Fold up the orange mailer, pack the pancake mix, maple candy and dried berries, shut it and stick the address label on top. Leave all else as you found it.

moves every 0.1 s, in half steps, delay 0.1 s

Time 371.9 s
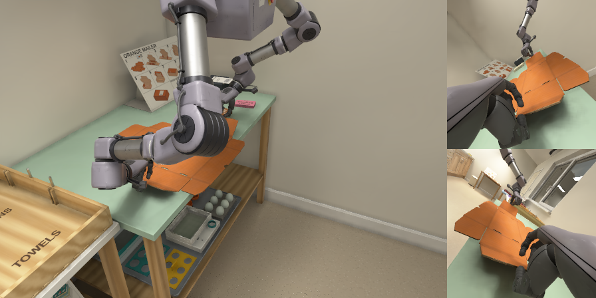C533 R496660566476594476433466434007t516531606i522564609m505544574r489540566l473537560e581569582 L437660454506594533483534407003t517464604i522436609m505456575r489460566l473462559e489579389

R483482471513500488500 L516482527482500503500t501498501
R481484470520500480500t501504501 L516486530472500505500t501501503
R480488471523502477500t501501502 L515488529468498506500t500503504
R481492473524502476500t500499503 L516490530468498506500t500505505
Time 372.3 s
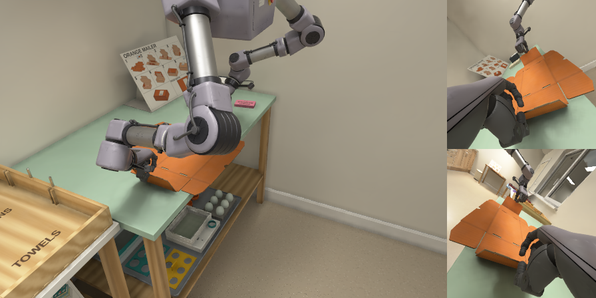C533 R493656561488599488430483431002t518537605i522564609m505544574r489540566l473537560e582574566 L439656459503599516482517403002t518463605i522436609m505456575r489460566l473462559e497582396

R483494474524502476500t499497504 L515494529468498506500t499506505
R483498477521502479500t499495504 L513498528471498506500t499506504
R486500480519502482500t498494504 L513500525476498506500t499505504
R491502486513500488500t498495504 L511502518483500501500
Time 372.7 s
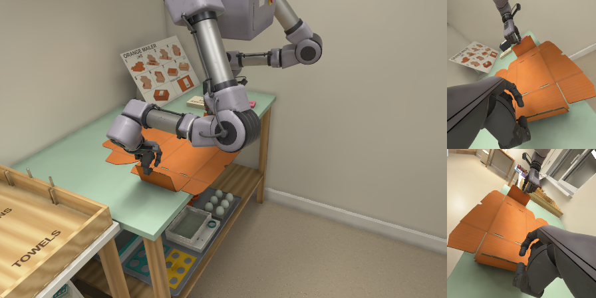C533 R491655556503600503428504431006t517533607i522564609m505544574r489540566l473537560e573583540 L442655464499600497483496402009t516471609i522436609m505456575r489460566l473462559e509591416

R494502492507500493500t498496504 L508504509489500501500
R496504496504500496500t498497503
hold
Lt501498500
